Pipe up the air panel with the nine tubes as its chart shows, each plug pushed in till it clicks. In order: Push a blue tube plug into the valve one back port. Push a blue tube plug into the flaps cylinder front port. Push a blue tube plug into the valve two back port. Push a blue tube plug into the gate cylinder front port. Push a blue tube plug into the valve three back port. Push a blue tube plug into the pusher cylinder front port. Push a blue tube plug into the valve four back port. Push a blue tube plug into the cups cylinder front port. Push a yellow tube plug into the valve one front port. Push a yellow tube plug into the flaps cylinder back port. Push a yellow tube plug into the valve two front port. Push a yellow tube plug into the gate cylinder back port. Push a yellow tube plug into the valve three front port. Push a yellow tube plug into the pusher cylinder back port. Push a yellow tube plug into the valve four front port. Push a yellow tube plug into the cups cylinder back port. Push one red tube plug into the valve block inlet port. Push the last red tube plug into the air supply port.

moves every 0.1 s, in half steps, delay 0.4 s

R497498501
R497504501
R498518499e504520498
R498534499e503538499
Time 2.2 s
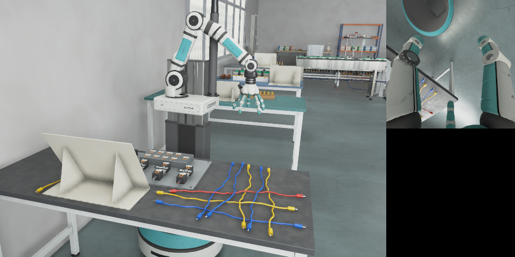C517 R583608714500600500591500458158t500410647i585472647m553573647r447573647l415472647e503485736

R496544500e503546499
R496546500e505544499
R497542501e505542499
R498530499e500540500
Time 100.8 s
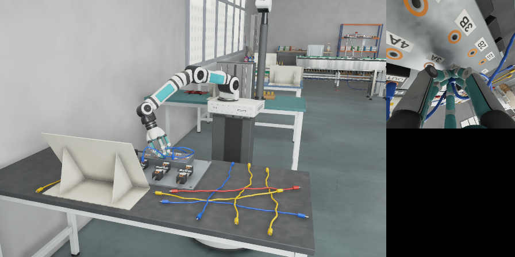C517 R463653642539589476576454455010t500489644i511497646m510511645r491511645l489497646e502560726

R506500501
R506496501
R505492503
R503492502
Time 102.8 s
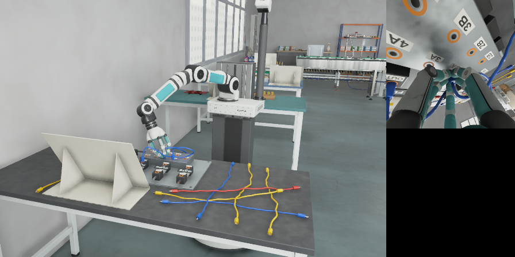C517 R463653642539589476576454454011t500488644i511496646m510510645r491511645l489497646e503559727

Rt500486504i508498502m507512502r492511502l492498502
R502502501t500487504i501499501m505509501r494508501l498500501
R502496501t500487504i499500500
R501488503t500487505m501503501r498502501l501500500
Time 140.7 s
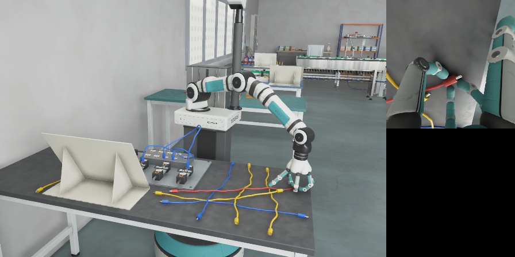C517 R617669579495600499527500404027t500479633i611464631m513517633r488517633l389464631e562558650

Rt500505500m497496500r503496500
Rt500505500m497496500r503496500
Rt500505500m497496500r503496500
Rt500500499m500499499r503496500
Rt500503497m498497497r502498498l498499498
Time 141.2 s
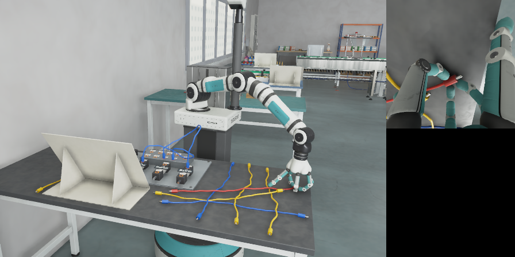C517 R617669579495600499527500404020t500483633i610464632m511515633r489515633l389464631e562558650

Rt500509493i501500499m495492493r504494494l501500500
Rt500515488i498501502m492489490r507490489l504501503
Rt500516487i495502504m492488489r507489489l507502506
Rt500515488i494502505m492488490r507488489l505502504
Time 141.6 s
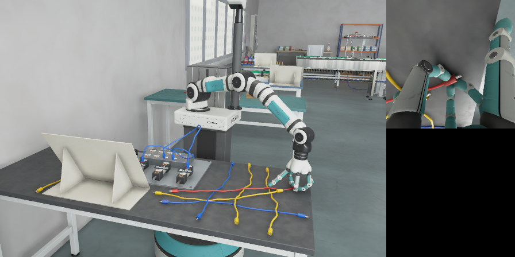C517 R617669579495600499527500404015t500485633i609464633m510513634r492512634l389464631e562558650

Rt500514489i493502505m493488490l504501503
Rl503501502
Ri493502505l503501502
hold
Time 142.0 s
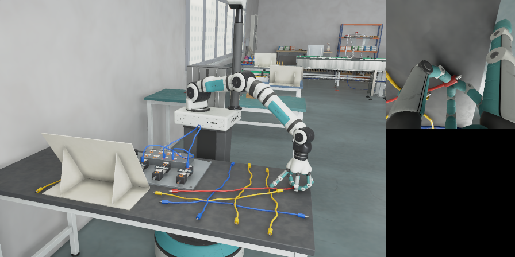C517 R617669579496600499527500404011t500487631i608466634m507512632r493512632l397467638e562558650

R497494501t500513490r506487489l503501502
R497486501
R496476502i493501505l503501502
R498470503i493501504m494487491
R496460502i493502504
R490450501
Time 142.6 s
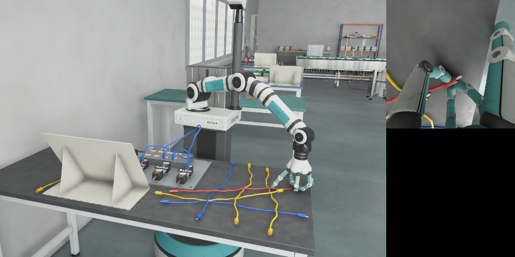C517 R617668579496600499527500404011t500487631i605467636m507512632r493512632l401468641e562557650

R483438502i494502503
R477434500i494502503
R469424501
R461412500
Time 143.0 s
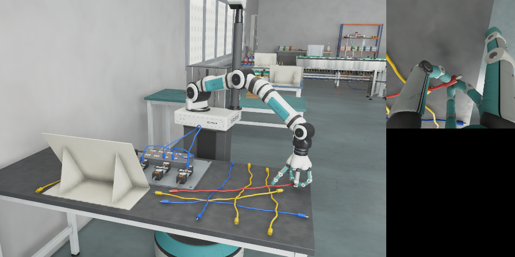C517 R616661579495600498527500404011t500487631i597469641m507512632r493512632l403468642e560552652

R452396500
R445386498
R444380497i499500501m495487490r506486488
R443378499
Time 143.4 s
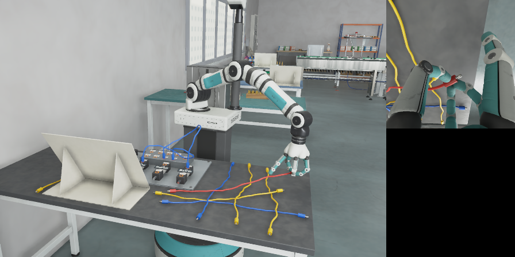C517 R610646579496600498527499404011t500487631i591471644m507512632r493512632l403469642e555539655

R441378498
R440378500
R437380500
R433382500497500501500
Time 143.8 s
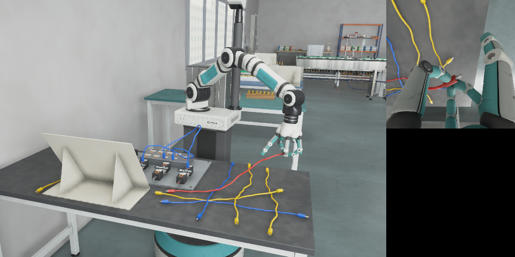C517 R600625578496600498527499404011t500487631i590471645m507512632r493512632l403469642e547528659

R430384501494500499500
R426386503490500497500
R424388504487498495500
R423390506484498495500i500500499r505485487
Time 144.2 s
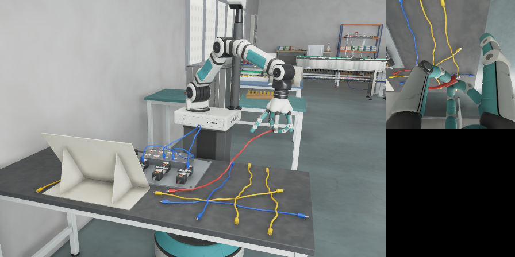C517 R587598578496600498528499404011t500487631i590471645m507512632r493511632l403469642e538517665

R424390504484500495500
R424390504481500496500
R424390504479500497500
R423390506479500497500
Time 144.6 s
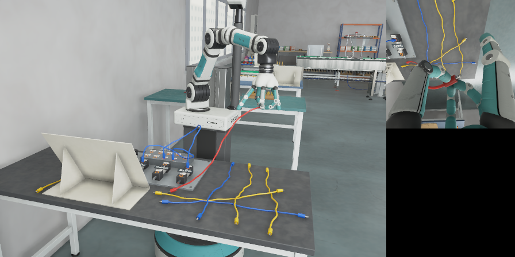C517 R569570577500599489528490405011t500487631i589471645m507512632r493511632l403469642e525504679

R423392509479500500500
R423392509479500500500
R425394510479500500500
R427398513478500501500
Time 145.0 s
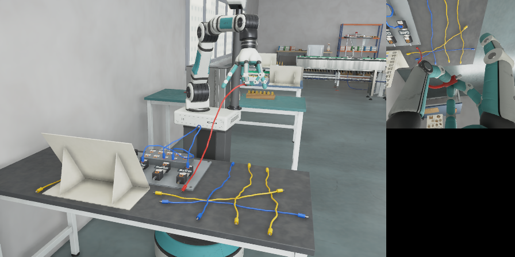C517 R552546577503597475528475407011t500487631i589471645m507512632r493511632l403469642e516499691

R430402517478500501500i500500501m496487491r505485487
R432404518478500501500
R439414518481500501500
R450432517484500500500
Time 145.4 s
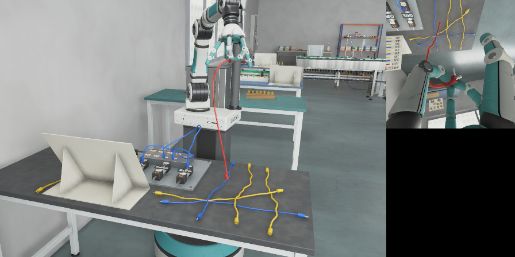C517 R535523578504591460528460413011t500487631i589471645m507512632r493511632l403469642e511496700

R467456513488500500500
R486480508
hold
hold
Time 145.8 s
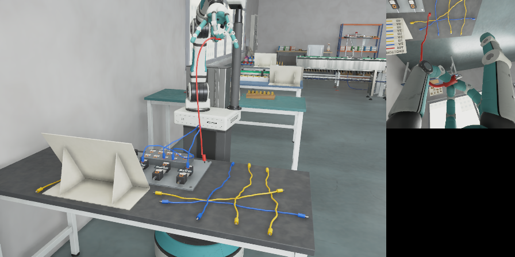C517 R522503582504584447528448420011t500487631i590471645m507512632r493511632l403469642e509495707

hold
hold
hold
R496498502
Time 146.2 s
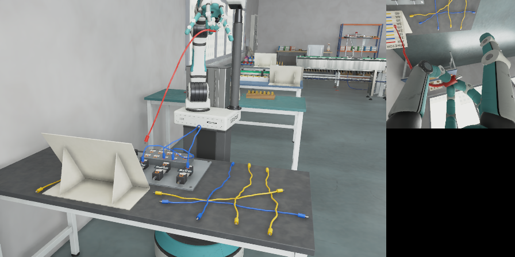C517 R519499582504582444528445421011t500487631i590471645m507512632r493511632l403469642e509495708

hold
Rt500513490i500500499m497487491r504484486
hold
hold
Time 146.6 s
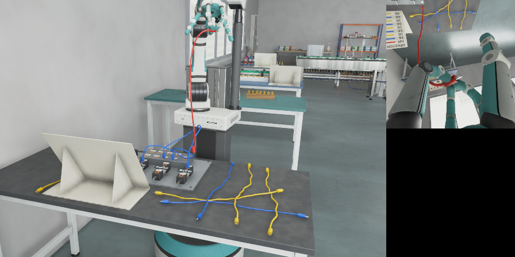C517 R519500582504582444528445421011t500487631i590471645m507512632r493511632l403469642e509495708

hold
hold
hold
hold
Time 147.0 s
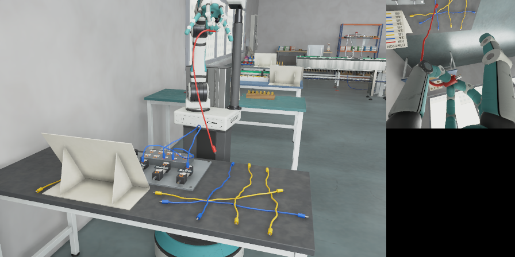C517 R519500582504582444528445421011t500487631i589471645m507512632r492511632l403469642e509495708

hold
hold
hold
hold
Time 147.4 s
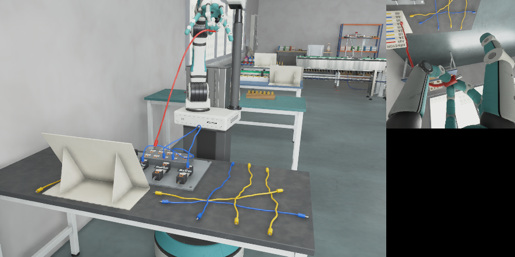C517 R519500582504582444528445421011t500487631i589471645m507512632r492511632l403469642e509495708

Rt500513491i500500501m498486491
hold
hold
hold
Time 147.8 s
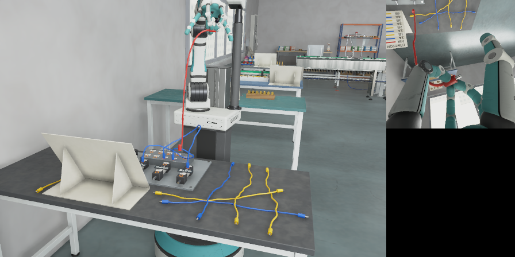C517 R519500582504582444528445421011t500487631i589471645m507512632r492511632l403469642e509495708

hold
hold
hold
hold
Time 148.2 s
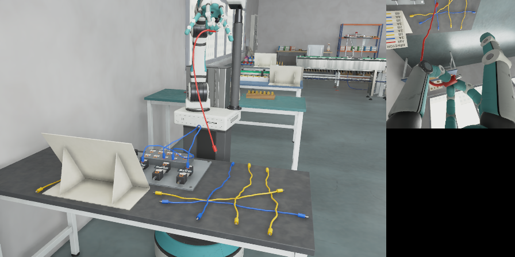C517 R519500582504582444528445421011t500487632i590471645m508511632r493511632l403469642e509495708

hold
Ri500500499m499487492
hold
hold
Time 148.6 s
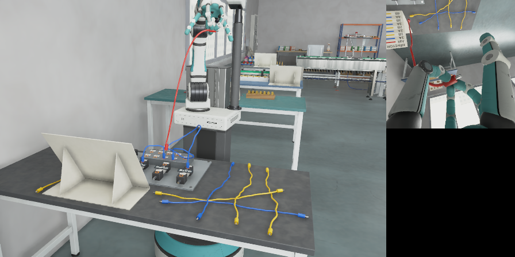C517 R519500582504582444528445421011t500487632i590471645m508511632r493511632l403469642e509495708

hold
hold
hold
hold
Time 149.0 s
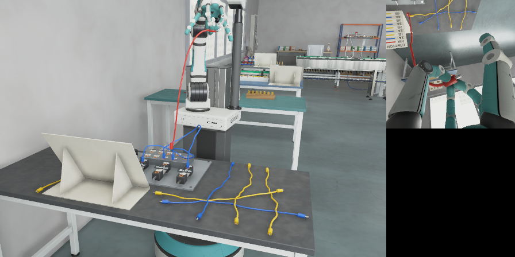C517 R519500582504582444528445421011t500487632i589471645m508511632r493511632l403469642e509495708

hold
hold
hold
hold
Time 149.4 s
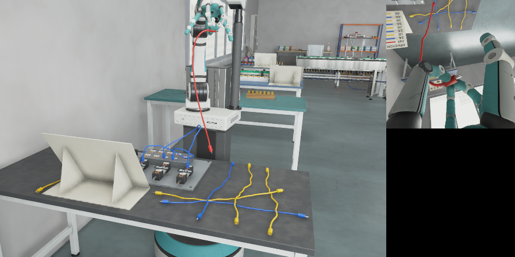C517 R519500582504582444528445421011t500487632i589471645m508511632r493511632l403469642e509495708

Ri500500501r503484486
hold
hold
hold
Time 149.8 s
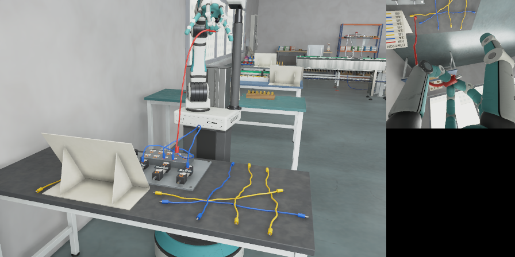C517 R519500582504582444528445421011t500487632i589471645m508511632r493511632l403469642e509495708

hold
hold
hold
hold
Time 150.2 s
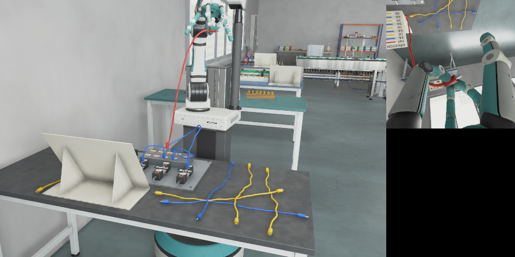C517 R519500582504582444528445421011t500487632i590471645m508511632r493511632l403469642e509495708

hold
hold
hold
hold
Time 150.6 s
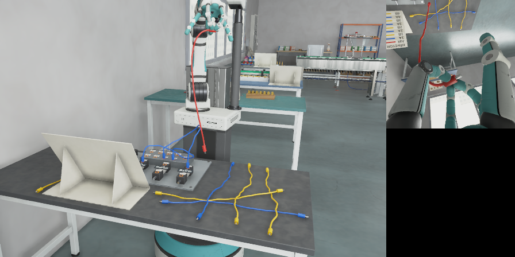C517 R519500582504582444528445421011t500487632i590471645m508511632r493511632l403469642e509495708

Ri500500499m500487493r503483486
hold
hold
R469494517499498506500
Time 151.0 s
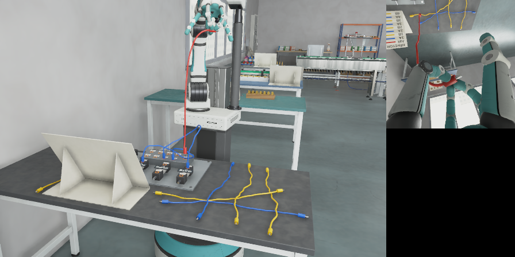C517 R519500582504582444528445421011t500487632i590471645m508511632r493511632l403469642e509495708

R436490530498494515500
R406484542499490522500
R387482547498490527500
R379480550499490530500
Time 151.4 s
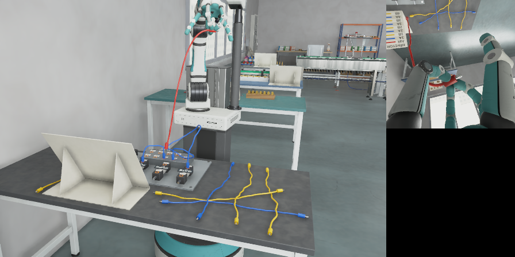C517 R518500583504583444529445422011t500487632i589471645m508511632r492511632l403469642e508495709

R377482551500488532500
R379482550502490532500
R379484550505490531500
R375486548507492532500
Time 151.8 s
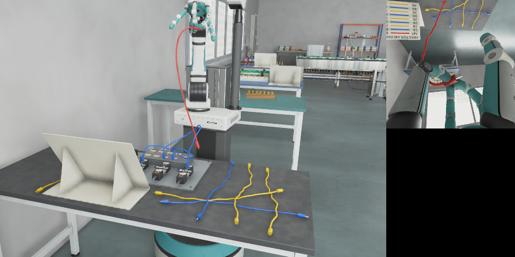C517 R496496591494581442543450425011t500486632i589471645m508511632r492511632l403469642e508495717

R374488545508494530500
R375488543508494526500
R376492541509494524500
R376494539509496524500
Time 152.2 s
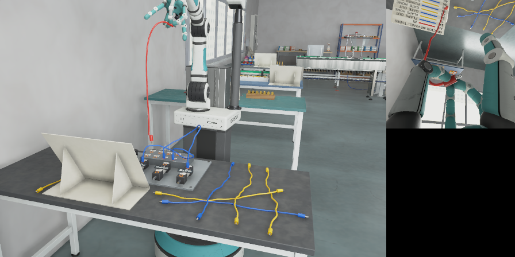C517 R473493601483580443558461428011t500486632i589471645m508511632r492511632l403469642e509495720

R377498537509498524500
R376500534507498523500
R376502534507500523500
R377502532506500522500
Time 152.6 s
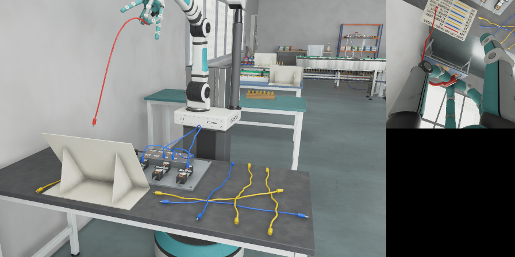C517 R442491611469579447569480430011t500486632i589471645m508511632r492511632l403469642e508494717

R378506531507500520500
R378506531507502520500
R377506528507502520500
R380506527507502520500
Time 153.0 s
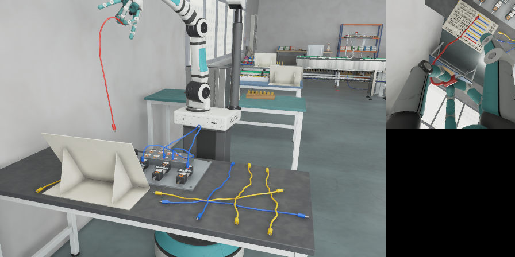C517 R415491619457576451572496431011t500486632i589471645m508511632r492511632l403469642e503495711

R380508527507502520500
R385510523505502519500
R390514517503502518500
R397516510503500518500
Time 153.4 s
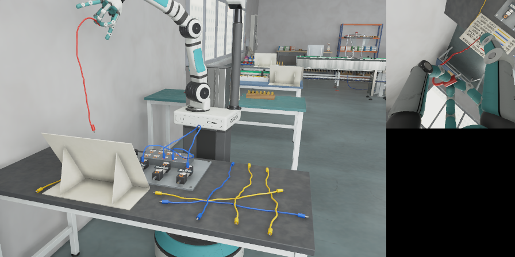C517 R388493625447572455572510431011t500486632i589471645m508511632r492511632l403469642e492497705

R406520503504500516500
R413522498503500515500
R421524493501500514500
R429524491499500513500
